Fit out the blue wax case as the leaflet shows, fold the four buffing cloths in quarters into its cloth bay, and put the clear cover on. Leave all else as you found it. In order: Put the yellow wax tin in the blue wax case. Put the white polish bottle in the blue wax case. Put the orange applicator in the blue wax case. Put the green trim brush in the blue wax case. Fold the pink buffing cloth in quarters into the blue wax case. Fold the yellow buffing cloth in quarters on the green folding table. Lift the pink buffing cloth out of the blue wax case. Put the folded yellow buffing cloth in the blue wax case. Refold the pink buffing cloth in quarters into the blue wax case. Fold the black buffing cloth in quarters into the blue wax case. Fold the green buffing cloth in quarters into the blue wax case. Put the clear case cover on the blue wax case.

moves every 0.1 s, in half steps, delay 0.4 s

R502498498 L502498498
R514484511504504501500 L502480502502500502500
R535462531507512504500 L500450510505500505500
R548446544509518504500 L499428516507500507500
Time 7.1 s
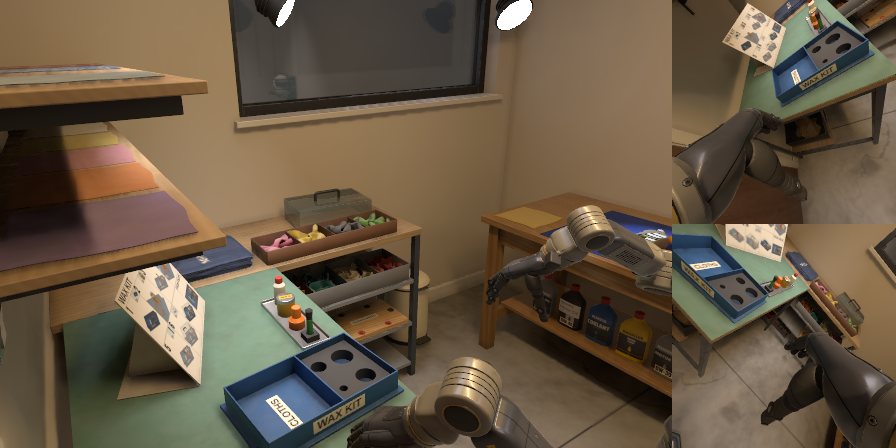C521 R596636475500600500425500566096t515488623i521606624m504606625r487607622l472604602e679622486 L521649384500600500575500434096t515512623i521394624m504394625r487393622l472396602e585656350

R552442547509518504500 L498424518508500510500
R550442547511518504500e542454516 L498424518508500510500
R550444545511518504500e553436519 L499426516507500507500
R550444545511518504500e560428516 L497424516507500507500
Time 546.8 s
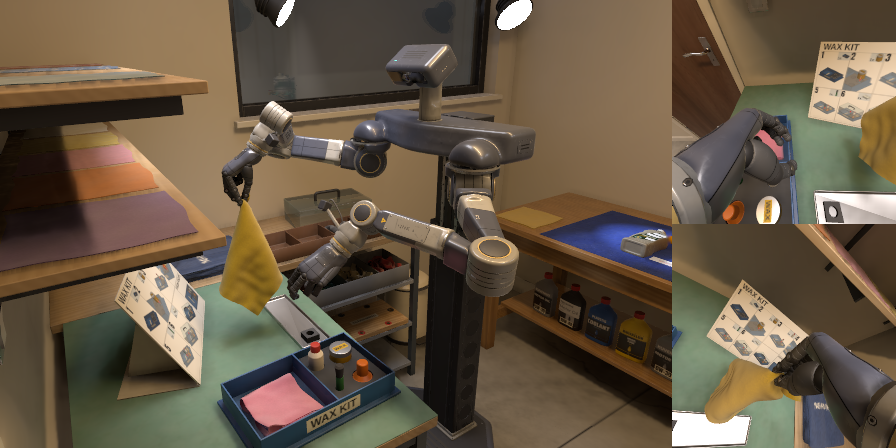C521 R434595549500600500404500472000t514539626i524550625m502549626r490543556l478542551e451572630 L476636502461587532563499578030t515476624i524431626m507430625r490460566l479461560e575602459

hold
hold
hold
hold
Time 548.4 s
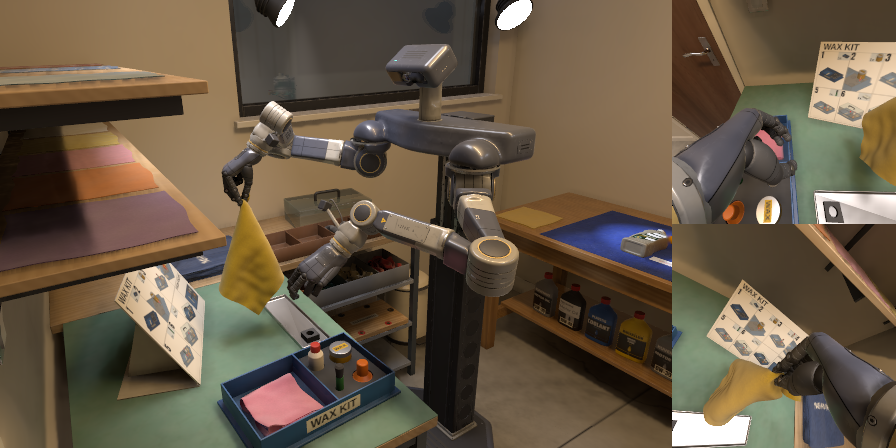C521 R434595549500600500404500472000t514539626i524550625m502549626r490543556l478542551e451572630 L476636502461587532563499578030t515476624i524431626m507430625r490460566l479461560e575602459

hold
hold
hold
hold
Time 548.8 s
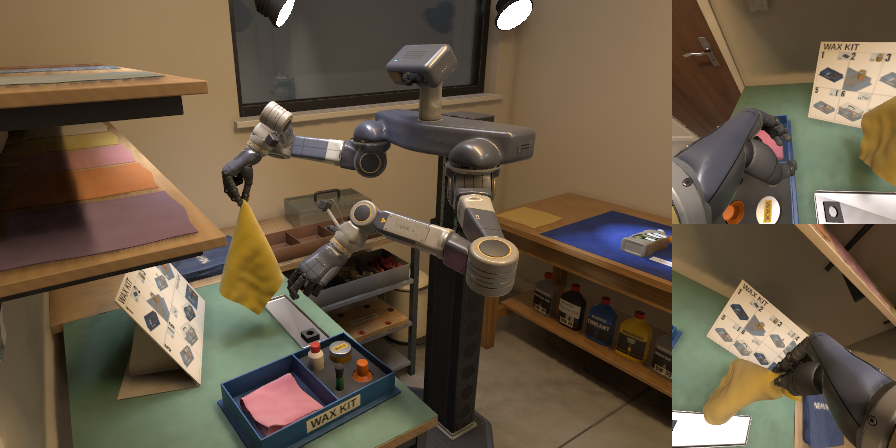C521 R434595549500600500404500472000t514539626i524550625m502549626r490543556l478542551e451572630 L476636502461587532563499578030t515476624i524431626m507430625r490460566l479461560e575602459

hold
hold
hold
R502494500500494500500
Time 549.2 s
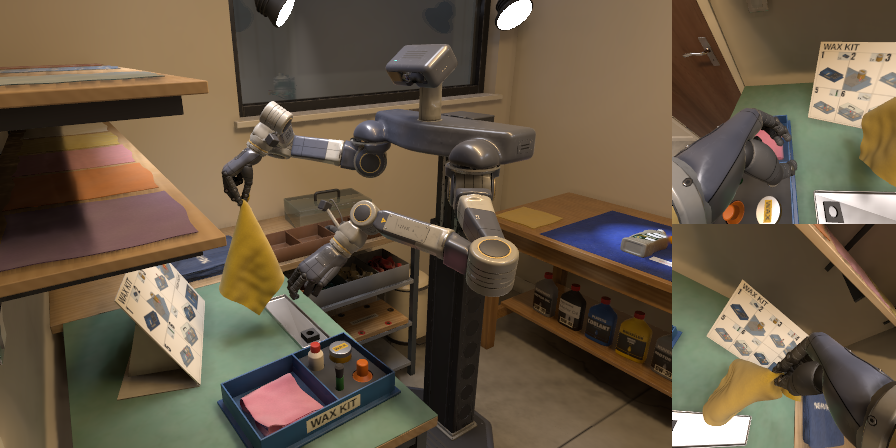C521 R434595549500600500404500472000t514539626i524550625m502549626r490543556l478542551e451572630 L476636502461587532563499578030t515476624i524431626m507430625r490460566l479461560e575602459

R500490500500486500500
R500484500498478502500
R500480500498474502500
R500480500498472502500 L502498502
R498480498498472502500
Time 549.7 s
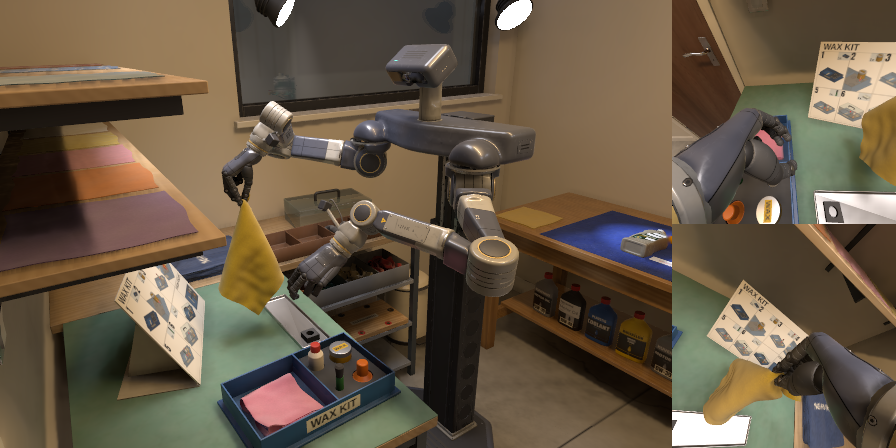C521 R434594549500600500406500467000t514539626i525550625m502549626r490543556l478542551e452572631 L476636502461587532563499578030t515476624i524431626m507430625r490460566l479461560e575602459

R498480498498472502500
R500480500498472502500
R500480500496472501500e502504511
R500480500498472502500
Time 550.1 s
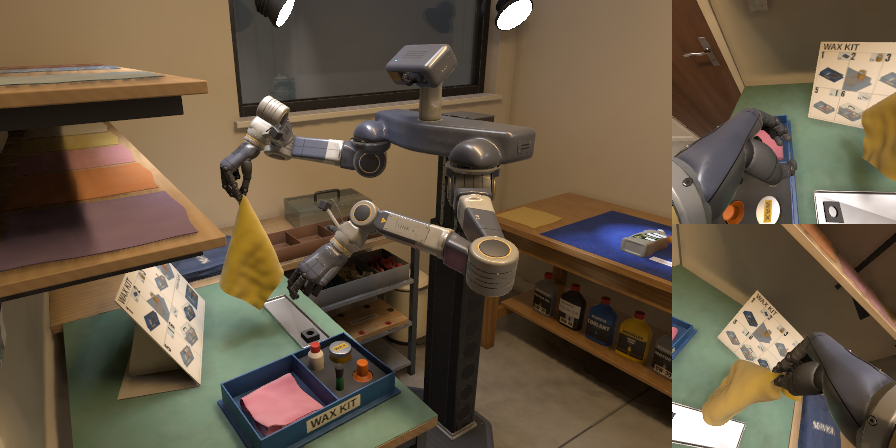C521 R433590549499600499413499451000t514539626i525550625m502549626r490543556l478542551e452574633 L476636502461587532563499578030t515476624i524431626m507430625r490460566l479461560e575602459

R500480500498472502500
R500480498498470502500
R498480498498470502500
R498480498498470502500
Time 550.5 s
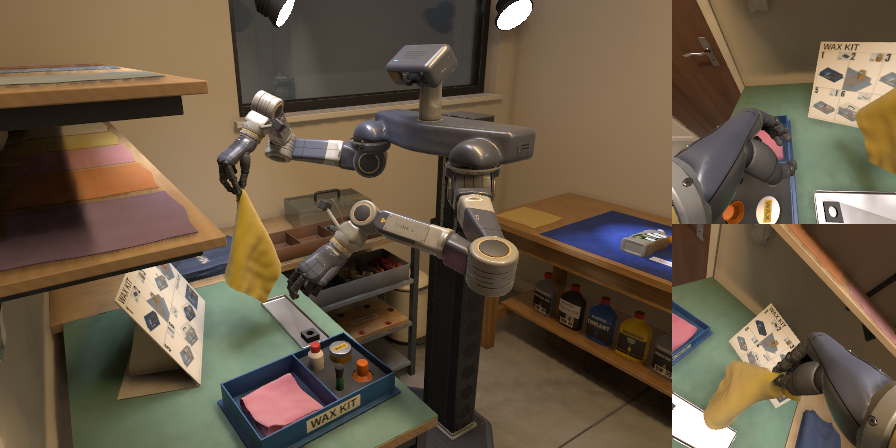C521 R432585548498600497427497432000t514539626i525550626m502549626r490543556l478542551e452575636 L476636502461587532563499578030t515476624i524431626m507430625r490460566l479461560e575602459

R500480498498472502500
R500480500498472502500
R500480500498472502500
R500480498498472502500
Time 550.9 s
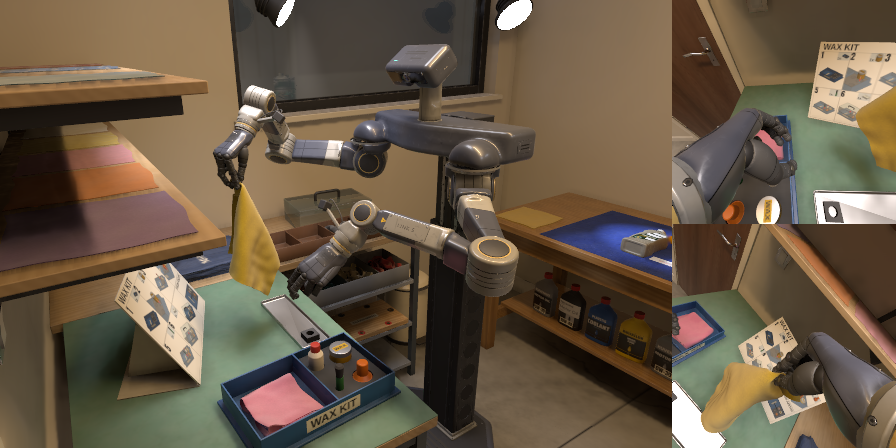C521 R432582548498600495442495419000t514539626i525550626m502549626r490543556l478542551e452577635 L476636502461587532563499578030t515476624i524431626m507430625r490460566l479461560e575602459

R500480498498472500500
R500480500498472500500e498492487
R500480500498472502500
R500480498497472504500
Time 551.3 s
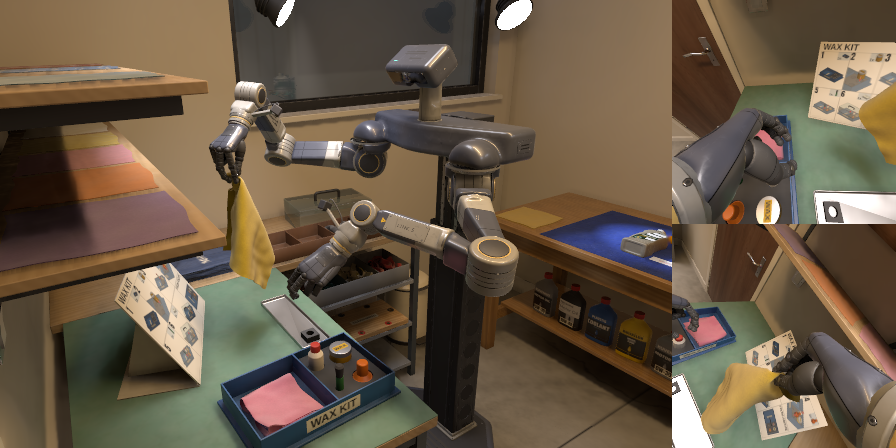C521 R431578547498600493461493408000t515539626i525550626m502549626r490543556l478542551e451578633 L476636502461587532563499578030t515476624i524431626m507430625r490460566l479461560e575602459

R500480498498470502500
R498480500498472502500
R498484500498478502500
R502488500500484500500
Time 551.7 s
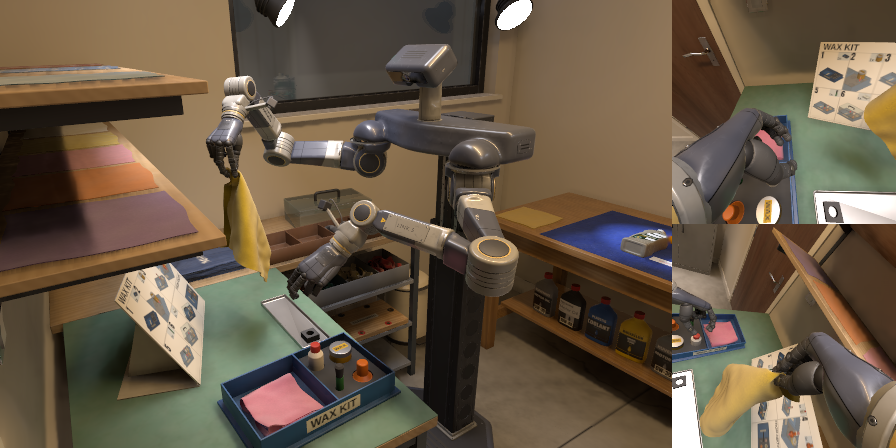C521 R431574546499600491481491402000t515539626i525550626m502549626r490543556l478542551e451577630 L476636502461587532563500578030t515476624i524431626m507430625r490460566l479461560e575602459

R504494501500492500500
hold
R502498500
hold
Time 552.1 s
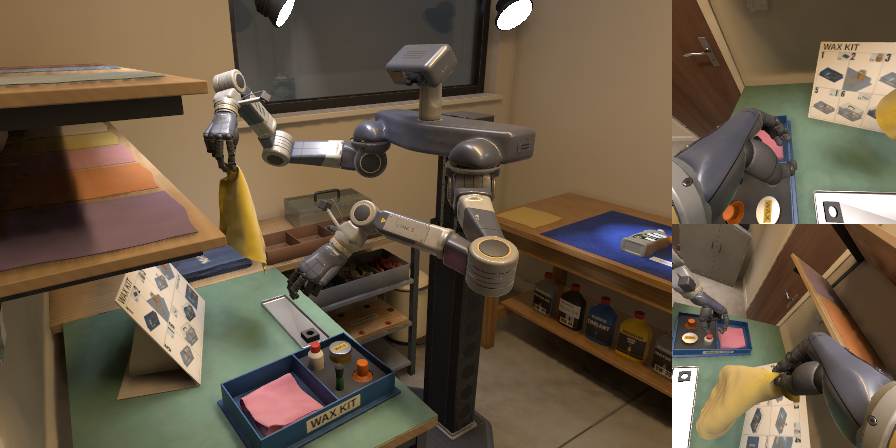C521 R430570546500599490500490401000t515539626i525550626m502549626r490543556l478542551e451575626 L476636502461587532562499578030t515476624i524431626m507430625r490460566l479461560e575602459

hold
hold
hold
hold
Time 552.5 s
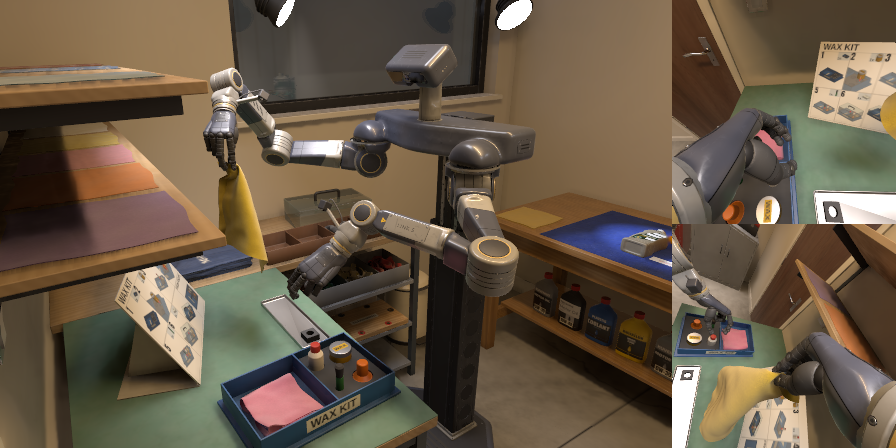C521 R430570546501599490502490401000t515539626i525550626m502549626r490543556l478542551e451575625 L476636502461587532563499578030t515476624i524431626m507430625r490460566l479461560e575602459

hold
hold
hold
hold
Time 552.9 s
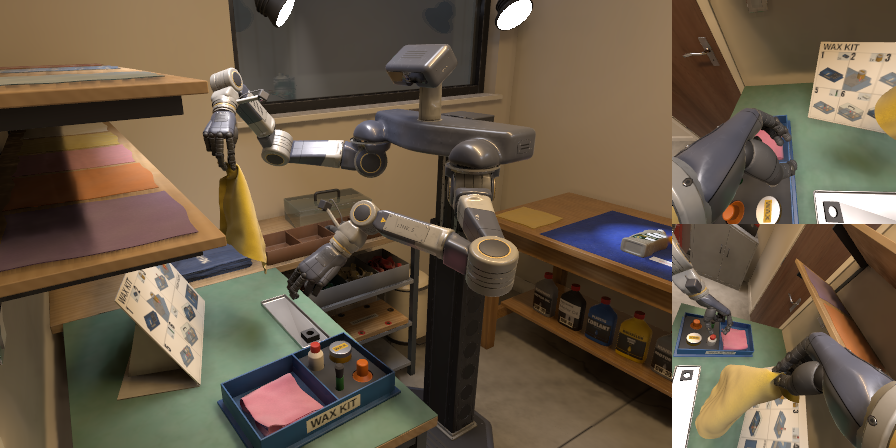C521 R430570546501599490502490401000t515539626i525550626m502549626r490543556l478542551e451575625 L476636502461587532563499578030t515476624i524431626m507430625r490460566l479461560e575602459

hold
hold
hold
hold
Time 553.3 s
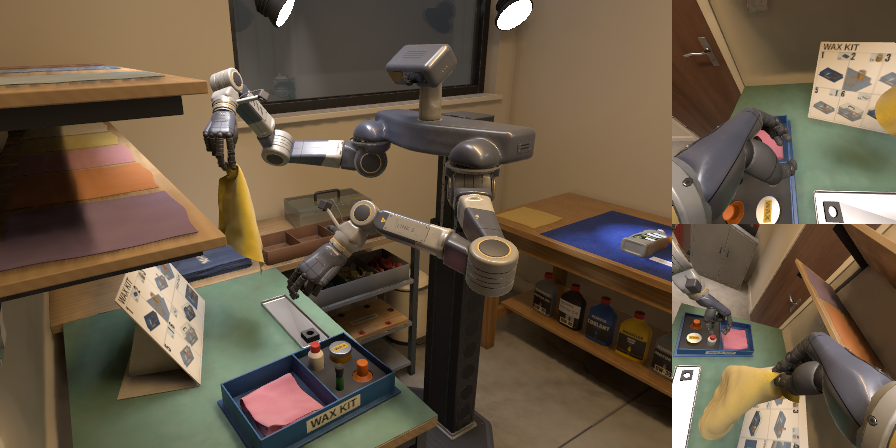C521 R430570546501599490502490401000t515539626i525550626m502549626r490543556l478542551e451575625 L476636502461587532563499578030t515476624i524431626m507430625r490460566l479461560e575602459

hold
hold
hold
hold
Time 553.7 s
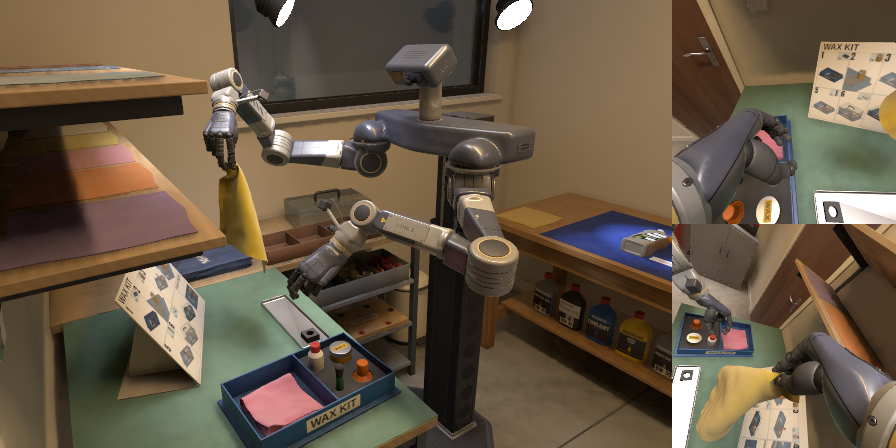C521 R430570546501599490502490401000t515539626i525550626m502549626r490543556l478542551e451575625 L476636502461587532563499578030t515476624i524431626m507430625r490460566l479461560e575602459

hold
hold
hold
hold
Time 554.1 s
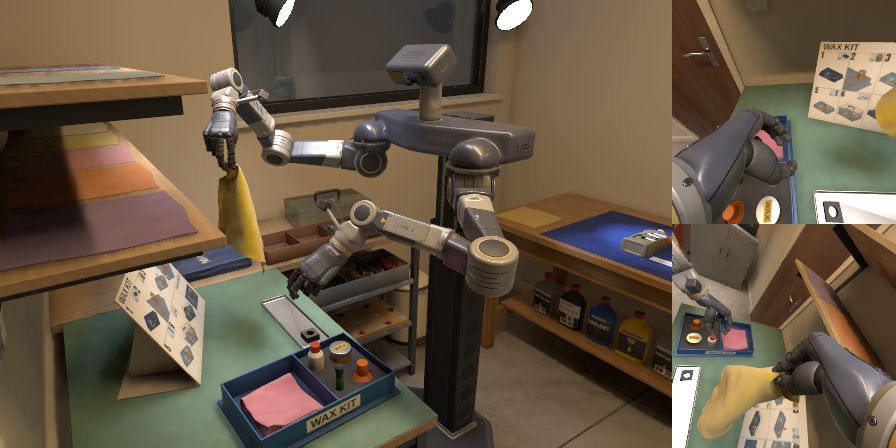C521 R430570546501599490502490401000t515539626i525550626m502549626r490543556l478542551e451575625 L476636502461587532563499578030t515476624i524431626m507430625r490460566l479461560e575602459

hold
hold
hold
hold
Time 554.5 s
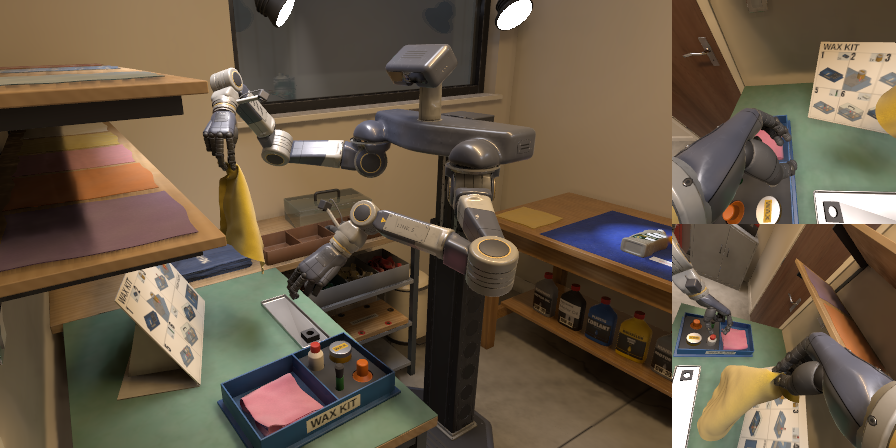C521 R430570546501599490502490401000t515539626i525550626m502549626r490543556l478542551e451575625 L476636502461587532563499578030t515476624i524431626m507430625r490460566l479461560e575602459

hold
hold
Re496514477
Re496532460
Re497534455
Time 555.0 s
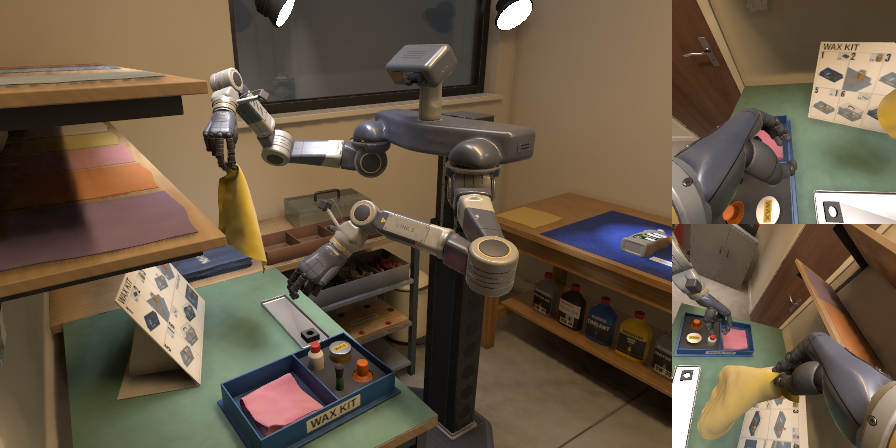C521 R430570546501599490502490401000t515539626i525550626m502549626r490543556l478542551e451575625 L476636502461587532563499578030t515476624i524431626m507430625r490460566l479461560e575602459

Re499530453
Re501526453 Lt500502500i500498500m500499500
R501496504e503516466 L499498506504500503500t500507500i500493500m500493500
R500492508 L496498511507502507500
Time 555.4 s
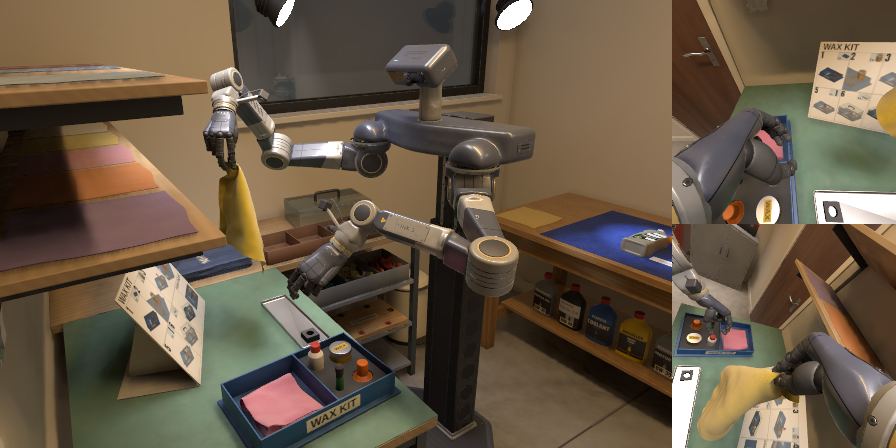C521 R430569546501599489502489401000t515539626i525550626m502549626r490543556l478542551e450580619 L476636502461587532563499578030t515476624i524431626m507430625r490460566l479461560e575602459

R498490510 L488498520514504511500
R496490509 L482498527520508514500
R496490509498500502500 L480500529521508516500e510532510
R498488510 L480500529521508516500
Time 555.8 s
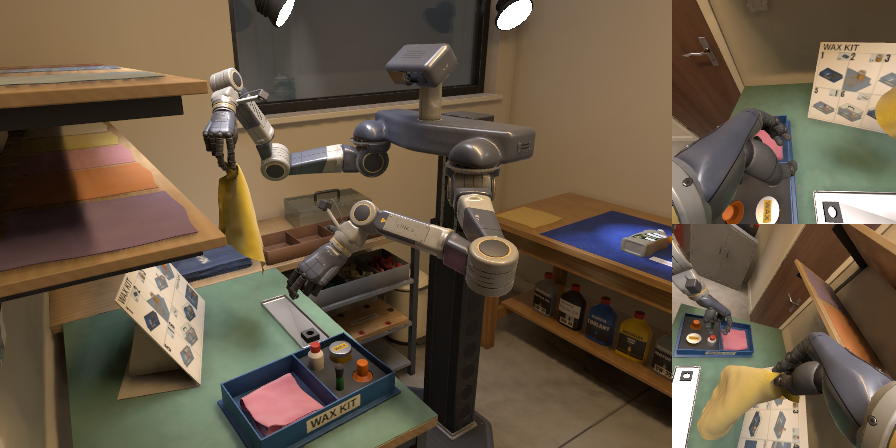C521 R430569546501599489502489401000t515539626i525550626m502549626r490543556l478542551e450584613 L476636502460586533563499578038t515479624i524427626m507427625r490460566l479461560e576604459

R496486511498500500500 L480498531521508516500
R495486513496500499500 L480498531523508517500
R495486515 L480500531523508517500
R495484513 L482500531521508516500
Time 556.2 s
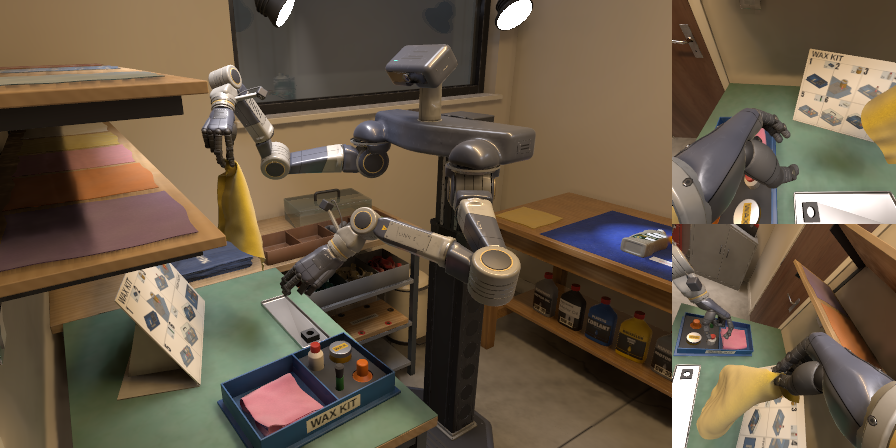C521 R429567548500599489502489401000t515539626i525550626m502549626r490543556l478542551e450582613 L471636508454575547567495574044t515482624i524424626m507424625r490460566l479461560e578611461

R495482513498498500500 L480500531521506516500e501532516
R493484515496498501500 L480500529523506517500
R493484515496500501500 L480500531523508517500
R493482515 L480500531521508516500
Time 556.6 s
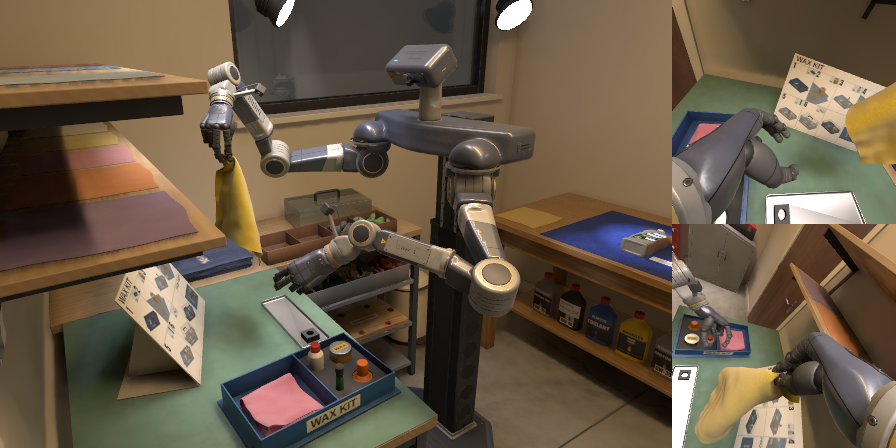C521 R427564550500599487502487401000t515539626i525550626m502549626r490543556l478542551e450580615 L466635515449560561572491569044t515483624i524424626m507424625r490460566l479461560e579620465

R495482515496500499500 L480500531521508516500
R495484515 L480500531523508517500
R493484513498500500500 L477500532523508517500
R493482513498500502500 L477502532521506516500
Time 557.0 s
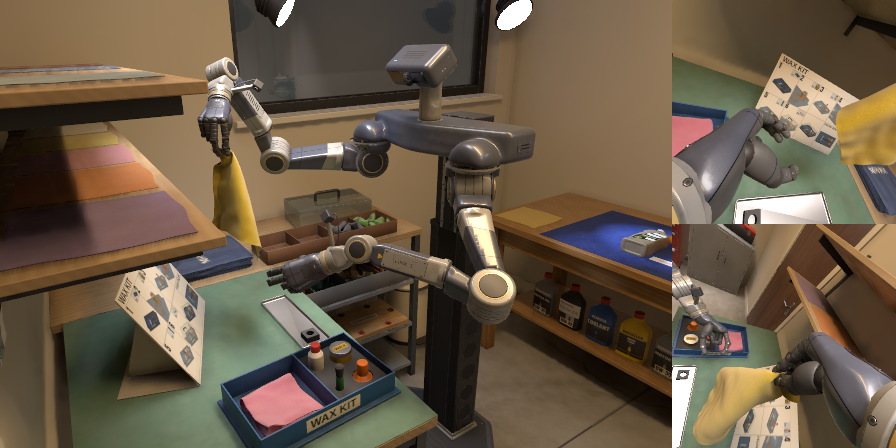C521 R425560553500599484503484401000t515539626i525550626m502549626r490543556l478542551e450578616 L460634523446540574578490562044t515483624i524424626m507424625r490460566l479461560e579626469

R493482515496500501500 L479502533522506514500
R495484515 L479500533524508515500
R495484515496500499500 L478500530521508516500
R495482513 L478502530521508516500
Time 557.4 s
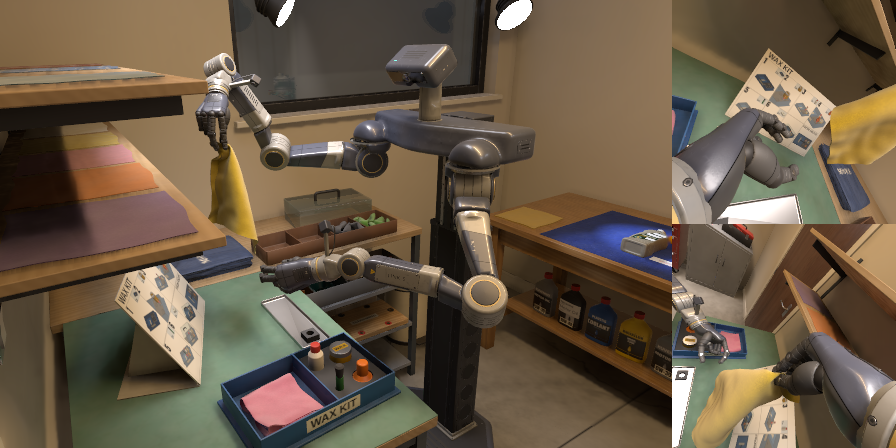C521 R423557556501598482502482402000t515539626i525550626m502549626r490543556l478542551e450575617 L456634529447523582582490556044t515483624i524424626m507424625r490460566l479461560e576631473

R493484513498500500500 L477500532523506517500
R495484513498500502500 L477498532523506517500
R495484513496500501500 L479502533521508516500
R495484513 L479500533521508516500
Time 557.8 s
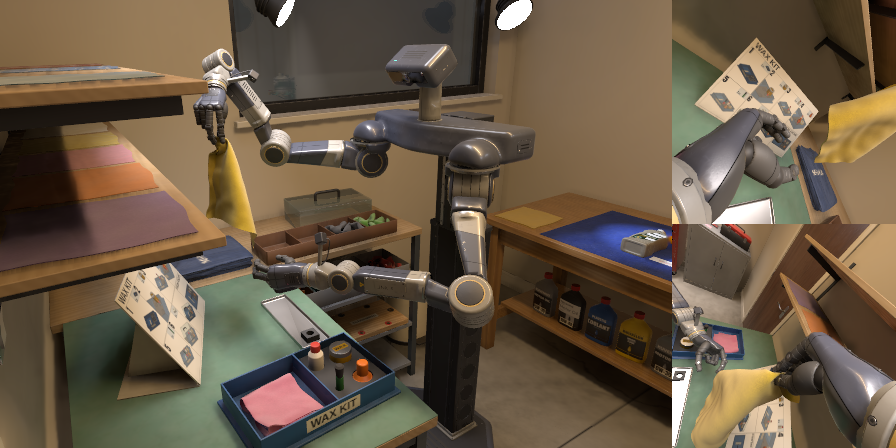C521 R421554559501598480502480402000t515539626i525550626m502549626r490543556l478542551e451572618 L451634537451503587586491549044t515483624i524424626m507424625r490460566l479461560e568629473

R496486511498500500500 L477500532524508515500
R498488510 L477500532524508515500
R500490508498500502500 L477500532521506516500
R500490508 L477500532521506516500
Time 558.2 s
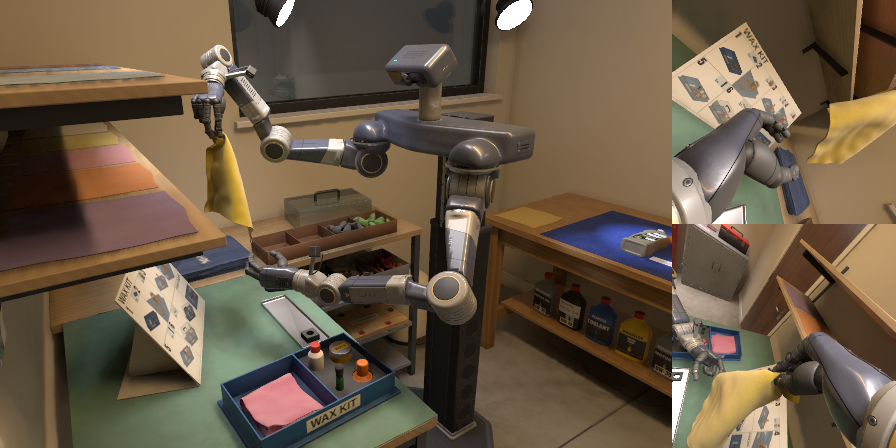C521 R419551562501597477502477403000t515539626i525550626m502549626r490543556l478542551e451570619 L445633543457482588590494543044t515483624i524424626m507424625r490460566l479461560e557628476

R499490506498500500500 L482500529518506514500
R499490506e502490488 L488498520515504509500
Re501494486 L496498509509502506500
L502498502
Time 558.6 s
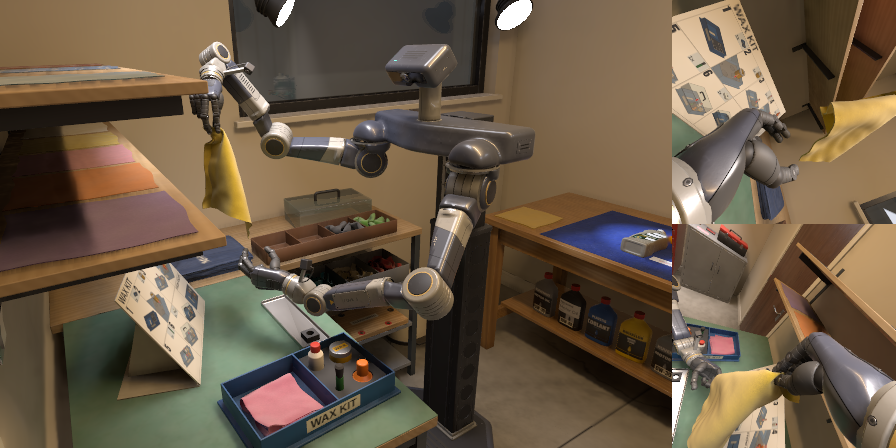C521 R418548564500597476502476403000t515539626i525550626m502549626r490543556l478542551e452568620 L439633551466460585593499536044t515483624i524424626m507424625r490460566l479461560e545630485

L504498501500500500500
hold
hold
hold
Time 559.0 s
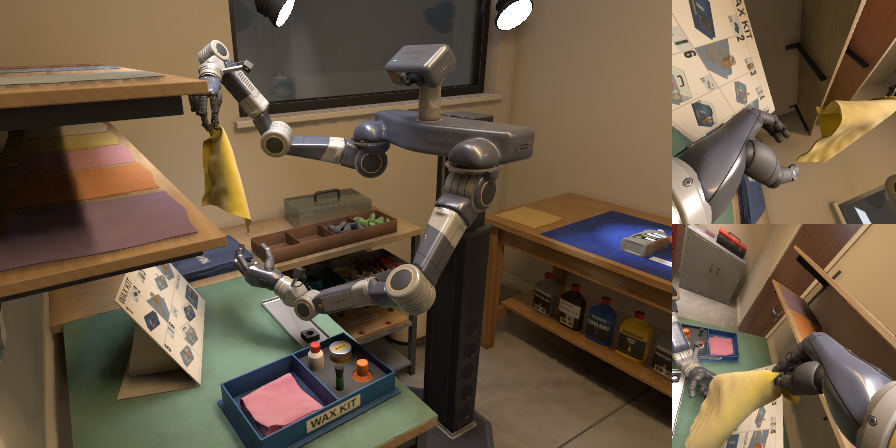C521 R417547565501597475502475403000t515539626i525550626m502549626r490543556l478542551e452567619 L438632554471453583594501534044t515483624i524424626m507424625r490460566l479461560e541631490

hold
R507498497 L504498499
hold
hold
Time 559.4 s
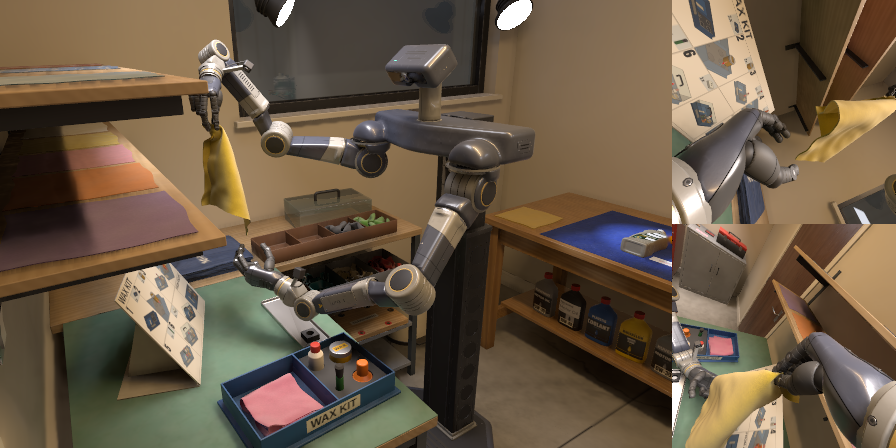C521 R417547565501597475502475403000t515539626i525550626m502549626r490543556l478542551e452567619 L438632554470453583594501534044t515483624i524424626m507424625r490460566l479461560e541631490

hold
hold
hold
hold
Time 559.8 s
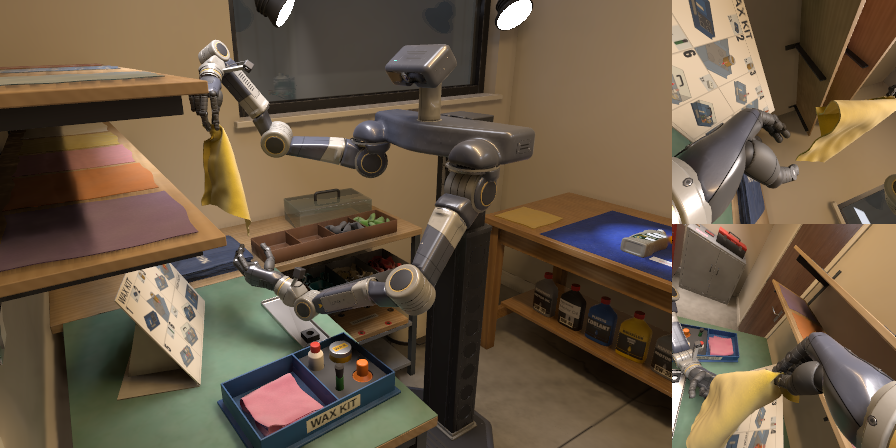C521 R417547564501597475502475403000t515539626i525550626m502549626r490543556l478542551e452567619 L438632554470453583594501534044t515483624i524424626m507424625r490460566l479461560e541631490

hold
hold
hold
hold
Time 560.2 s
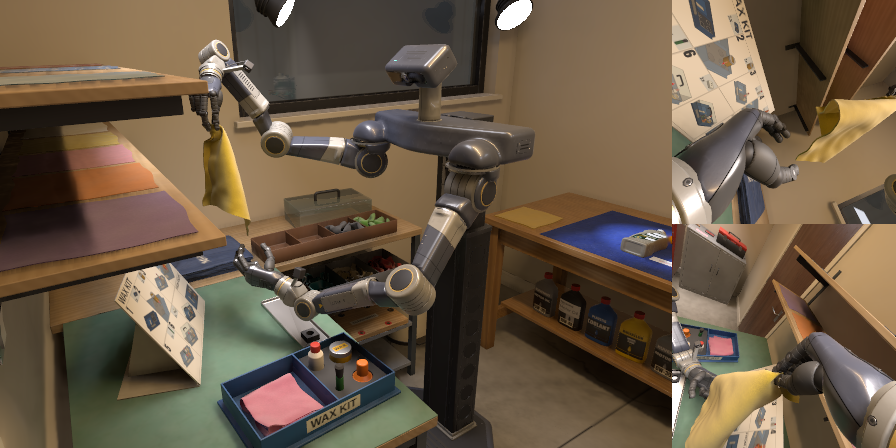C521 R417547564501597475502475403000t515539626i525550626m502549626r490543556l478542551e452567619 L438632554470453583594501534044t515483624i524424626m507424625r490460566l479461560e541631490

hold
hold
hold
hold
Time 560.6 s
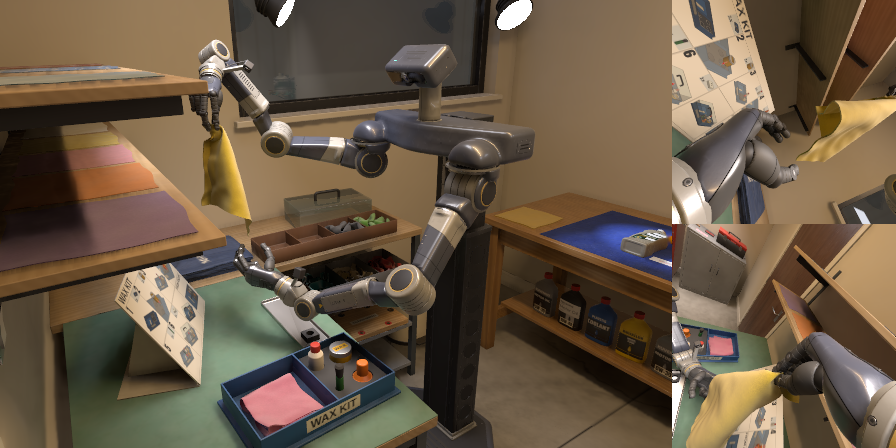C521 R417547564501597475502475403000t515539626i525550626m502549626r490543556l478542551e452567619 L438632554470453583594501534044t515483624i524424626m507424625r490460566l479461560e541631490

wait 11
L499496506504502501500t500499500i500501500
L495492515508504502500t500495500i499503500m500502500l500500499
L491488525509506504500t500498500i500501500l501500500
L488484528513506505500t500496500i500503500m500502500l500500499
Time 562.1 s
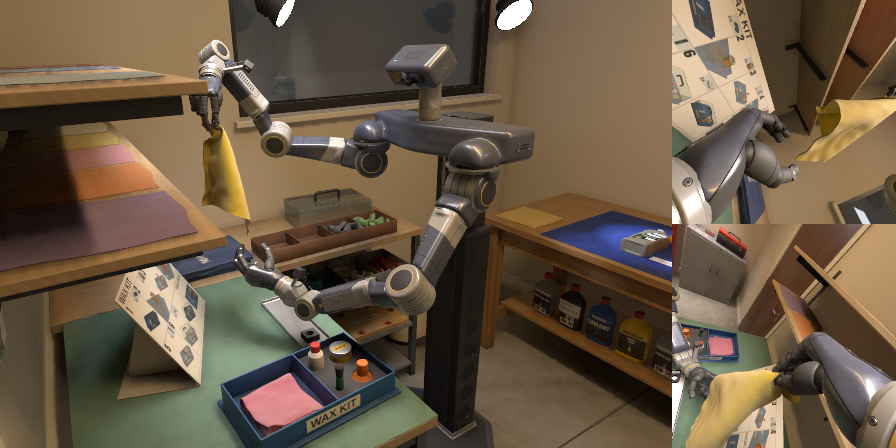C521 R417547564501597475502475403000t515539626i525550626m502549626r490543556l478542551e452567619 L438632554470453583594501534044t515483624i524424626m507424625r490460566l479461560e541631490

L488482532511506504500t500501500i500499500l500500501
L489480533508504502500
L492478531504502501500i500499500
L495478527
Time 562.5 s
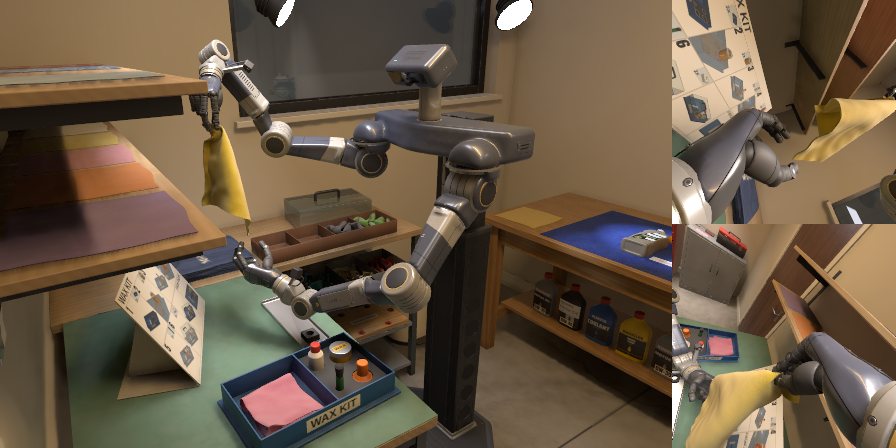C521 R417547564501597476502476403000t515539626i525550626m502549626r490543556l478542551e452567619 L435630559475446581595501530039t515479624i524426626m507425625r490460566l479461559e536631495

L498482522
L499486516
hold
hold
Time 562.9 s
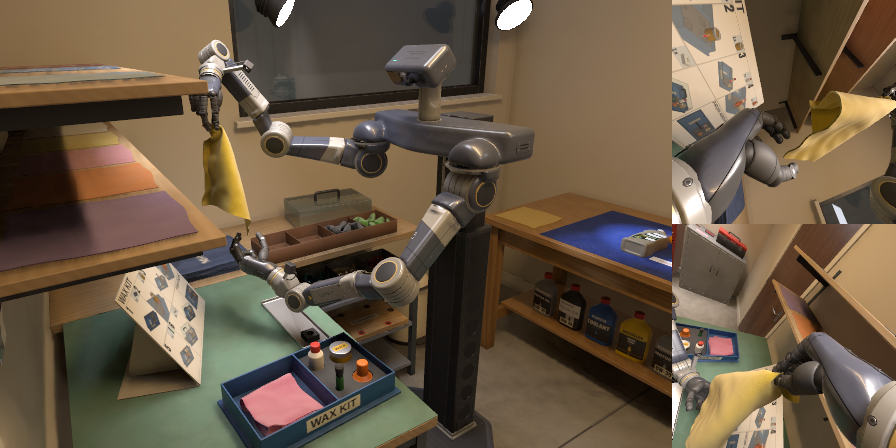C521 R417547564501597475502475403000t515539626i525550626m502549626r490543556l478542551e452567619 L433626565477443579596501528040t515480624i524426626m507426625r490460566l479461560e532631500

L504498501
hold
hold
hold
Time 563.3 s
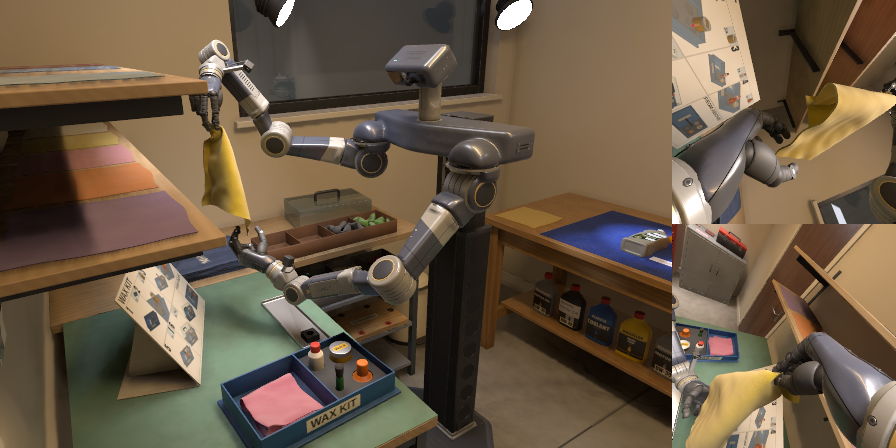C521 R417547564501597475502475403000t515539626i525550626m502549626r490543556l478542551e452567619 L432624568477443579596501528040t515480624i524426626m507426625r490460566l479461560e532631500

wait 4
Lt500499500i500502500m500501500
Lt500495500i500506500m500505500
hold
Lt500496500i500506500m500505500
Lt500496500i500506500m500505500
Lt500496500i500506500m500505500
Lt500496500i500506500m500505500
